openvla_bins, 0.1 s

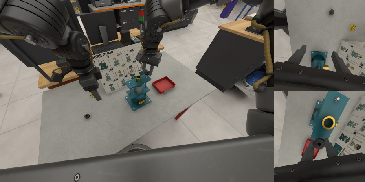R 61 -109 531, -1 61 79, -91 -34 25, 30. L -182 0 420, 0 60 80, -37 -74 56, 76. Base. Head -6 53. Camera 607, 0 -61 -79

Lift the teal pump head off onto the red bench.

141 121 126 128 136 138 45 141 117 129 128 126 125 175 128 128 128 128 128
